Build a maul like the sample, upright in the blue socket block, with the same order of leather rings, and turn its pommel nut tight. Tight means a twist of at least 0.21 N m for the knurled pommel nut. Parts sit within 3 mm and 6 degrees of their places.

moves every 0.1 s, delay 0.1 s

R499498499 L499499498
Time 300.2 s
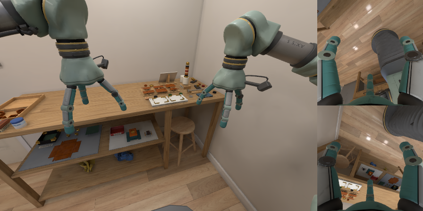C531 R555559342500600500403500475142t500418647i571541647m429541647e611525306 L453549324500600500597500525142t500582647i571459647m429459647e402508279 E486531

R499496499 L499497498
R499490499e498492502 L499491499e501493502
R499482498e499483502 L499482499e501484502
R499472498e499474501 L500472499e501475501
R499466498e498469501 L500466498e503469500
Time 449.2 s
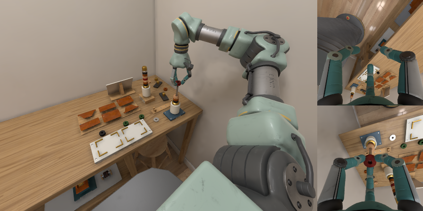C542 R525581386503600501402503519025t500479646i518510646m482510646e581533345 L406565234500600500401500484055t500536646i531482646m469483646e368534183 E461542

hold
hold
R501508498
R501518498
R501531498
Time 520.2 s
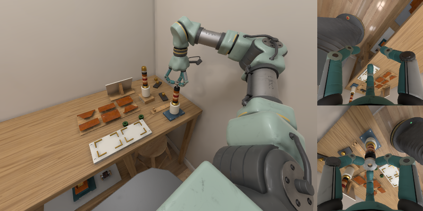C542 R525585385503600502448503414028t500477632i519510631m481510631e581535346 L406565235500600500401500484055t500536646i531482646m469483646e368534183 E461542

R500504499
hold
R500501499
hold
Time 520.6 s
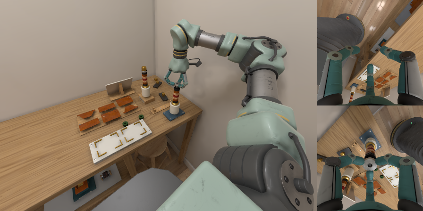C542 R524586385503600502448503414028t500477632i519510631m481510631e582536346 L406565235500600500401500484055t500536646i531482646m469483646e368534183 E461542

hold
hold
R501503498
R501507498
R501509498
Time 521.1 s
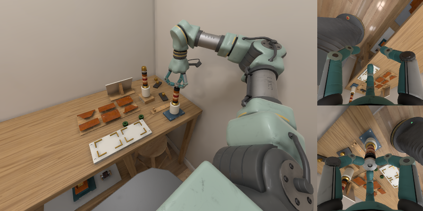C542 R525587385503600502448503414028t500477632i519510631m481510631e582537346 L406565235500600500401500484055t500536646i531482646m469483646e368534183 E461542

R500507499
R500504499
hold
hold
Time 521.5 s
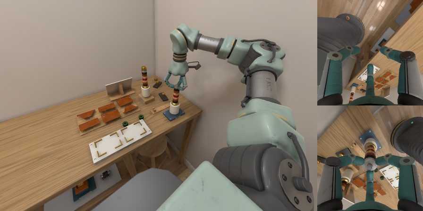C542 R524590385503600502448503414028t500477632i519510631m481510631e582538346 L406565235500600500401500484055t500536646i531482646m469483646e368534183 E461542

hold
Rt500504498i494496497m505496497
Rt500501499i498499499m502499499
Rt500499500i501500500m499500500
Rt500498500i502501500m498501500
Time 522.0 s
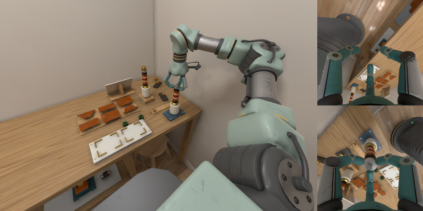C542 R524590385503600502448503414030t500476632i520511632m480511632e582538346 L406565235500600500401500484055t500536646i531482646m469483646e368534183 E461542

Rt500497500i503502500m497502500
Rt500496501i503502500m497502500
Rt500493500i506504500m494504500
Rm495504501
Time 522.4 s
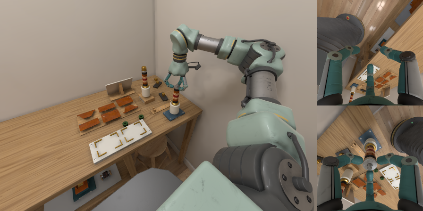C542 R525590385503600502448503414039t500472632i524513632m477513632e582538346 L406565235500600500401500484055t500536646i531482646m469483646e368534183 E461542

Ri504503501m496503501
hold
Rt500500501
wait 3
R500497498
R500489498
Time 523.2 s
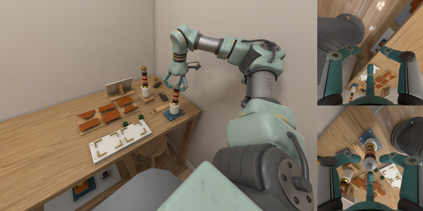C542 R524590385503600502448503414047t500468633i527516633m473516633e582538346 L406565235500600500401500484055t500536646i531482646m469483646e368534183 E461542

R500479498
R501466499
R501458499
R500456499500500501500
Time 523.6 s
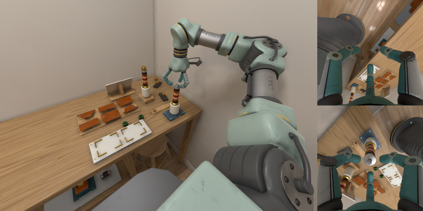C542 R525581385503600502448503414047t500468633i527516633m473516633e581534345 L406565235500600500401500484055t500536646i531482646m469483646e368534183 E461542

R500460498499500502500
R500469498499500503500
R501477499e496486498
R501487499499500501500
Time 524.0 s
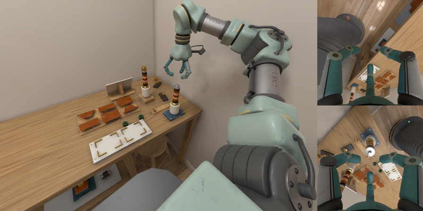C542 R524570385500600501448501414047t500468633i527516633m473516633e580529345 L406565235500600500401500484055t500536646i531482646m469483646e368534183 E461542

R501493499
hold
hold
hold
B500497506
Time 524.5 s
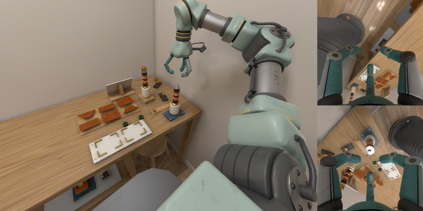C542 R525569385500600500448500414047t500468633i527516633m473516633e580528344 L406565235500600500401500484055t500536646i531482646m469483646e368534183 E461542

B499490516
B499482529
B499475541
B499469552
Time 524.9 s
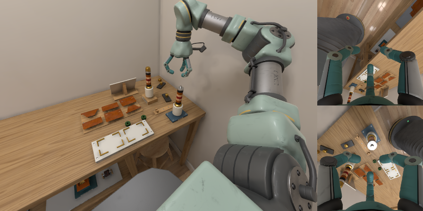C542 R525569385500600500448501414047t500468633i527516633m473516633e581528345 L406565235500600500401500484055t500536646i531482646m469483646e369534184 E461542

B499463561
B499458569
B500455576
B500452581
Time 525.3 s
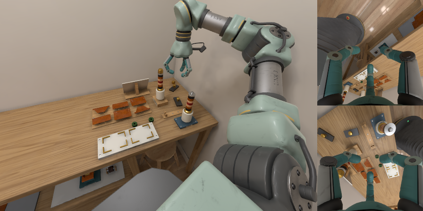C542 R524569385500600500448500414047t500468633i527516633m473516633e580528345 L406565235500600500401500484055t500536646i531482646m469483646e368534184 E461542

B500450584
B500449585
B500450584
B500452580
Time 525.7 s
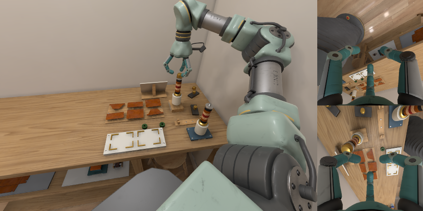C542 R524569385500600500448500414047t500468633i527516633m473516633e579528345 L406565235500600500401500484055t500536646i531482646m469483646e368534183 E461542

B499456575
B499460568
B499464561
B499469551
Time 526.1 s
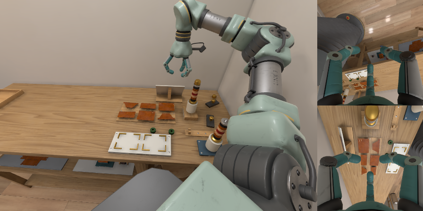C542 R524569385500600500448500414047t500468633i527516633m473516633e579528344 L406565235500600500401500484055t500536646i531482646m469483646e368534183 E461542

B499476540
B499484527
B500491515
hold
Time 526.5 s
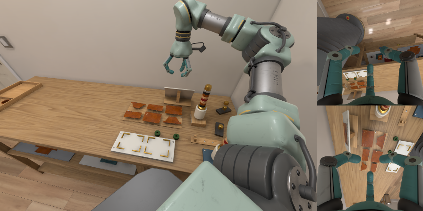C542 R524570384500600500448500414047t500468633i527516633m473516633e579528344 L406565234500600500401500484055t500536646i531482646m469483646e367535182 E461542

hold
hold
hold
hold
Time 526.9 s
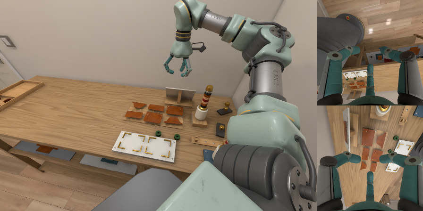C542 R525569385500600500448500414047t500468633i527516633m473516633e580528345 L406565235500600500401500484055t500536646i531482646m469483646e368534184 E461542

R507488500500495500500i499500500
R512476501500490500500t500501500
R521461503499484500500
R529454505499480499500
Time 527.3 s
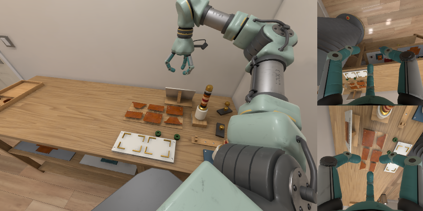C542 R527564385500600500456500410046t500469633i527516633m473516633e580525343 L406565235500600500401500484055t500536646i531482646m469483646e368534183 E461542

R539453507499477499500
R545456508499476499500
R551462509499476499500
R555469510499476499500e504480486
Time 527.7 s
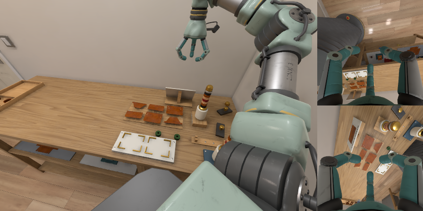C542 R541550388501600499480499402046t500469633i527516633m473516633e582515338 L406565235500600500401500484055t500536646i531482646m469483646e368534183 E461542

R558477511499476499500e506488489
R561485512500475498500e506493493
R562493512500475498500e508499495
R562501512500475498500e509504497
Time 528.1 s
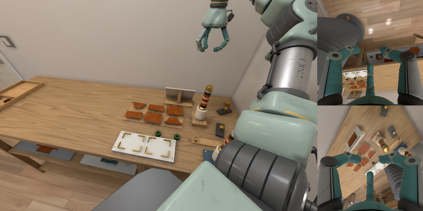C542 R560544393502600498507498400046t500469633i527516633m473516633e585512334 L406565235500600500401500484055t500536646i531482646m469483646e368534183 E461542

R561509511499475498500e510510500
R559516511499475498500e510515502
R557524510500475498500e514521503
R554531510500475498500e515525503
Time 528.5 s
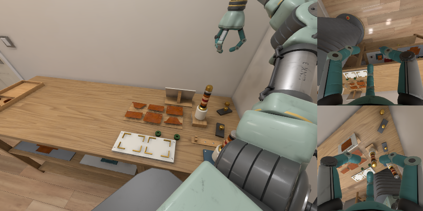C542 R579549397504600498534497406046t500469633i527516633m473516633e589517334 L406565235500600500401500484055t500536646i531482646m469483646e368535183 E461542

R550536509500476498500e516529503
R546540508500476498500e516534504
R543544507500476498500e516538503
R540547506500476498500e516540502
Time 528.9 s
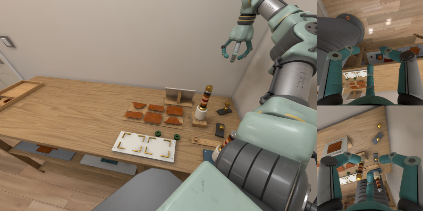C542 R595562400506600499558496419046t500469633i527516633m473516633e594527335 L406565235500600500401500484055t500536646i531482646m469483646e368535183 E461542

R536550506501475499500e516539500
R533552505501476499500e515539499
R530554504501476499500e514538497
R527555503501476498500
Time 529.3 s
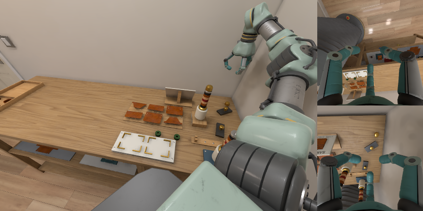C542 R606579403507600502578495438046t500469633i527516633m473516633e599540334 L406565235500600500401500484055t500536646i531482646m469483646e368534183 E461542

R524557503501476498500
R522558503501476498500
R520559502501476499500
R518559501501476499500
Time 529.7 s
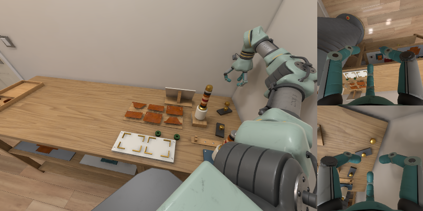C542 R614598405509600504592494461046t500469633i527516633m473516633e603549333 L406565235500600500401500484055t500536646i531482646m469483646e368534183 E461542

R516559501501476499500
R513559501502476499500
R511554500502478499500
R509548500502481500500
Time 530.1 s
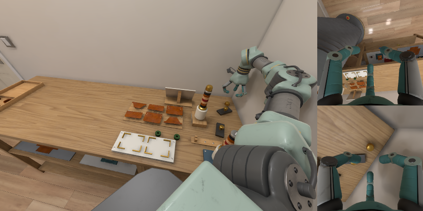C542 R619618405508599507599493487046t500469633i527516633m473516633e604555331 L406565235500600500401500484055t500536646i531482646m469483646e368534183 E461542

R506536499501488500500
R503525499501493500500
R500513499
hold
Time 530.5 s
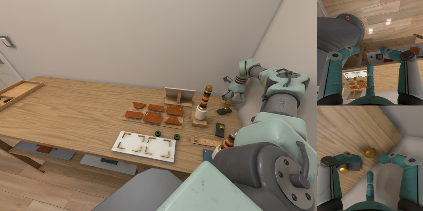C542 R620629406507599509600493498046t500469633i527516633m473516633e603556332 L406565235500600500401500484055t500536646i531482646m469483646e368534183 E461542

R499500498
hold
R500498498
hold
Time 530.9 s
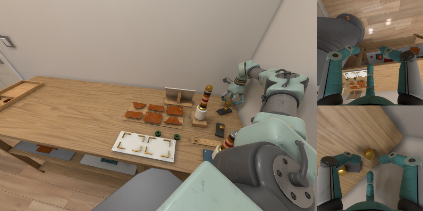C542 R620629406507599509600493498046t500469633i527516633m473516633e603556332 L406565235500600500401500484055t500536646i531482646m469483646e368534183 E461542

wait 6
R499498498
hold
R498497497
hold
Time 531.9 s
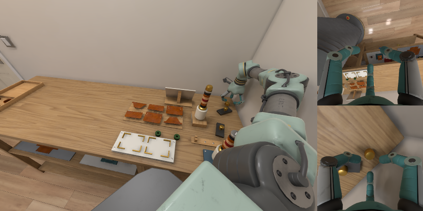C542 R620629406507599509600493498046t500469633i527516633m473516633e603556332 L406565235500600500401500484055t500536646i531482646m469483646e368534183 E461542

hold
R500498498
hold
hold
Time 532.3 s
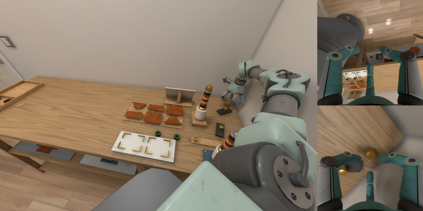C542 R620629406507599509600493498046t500469633i527516633m473516633e604556332 L406565235500600500401500484055t500536646i531482646m469483646e368534183 E461542

R499502503
R499505506
R499506506
hold
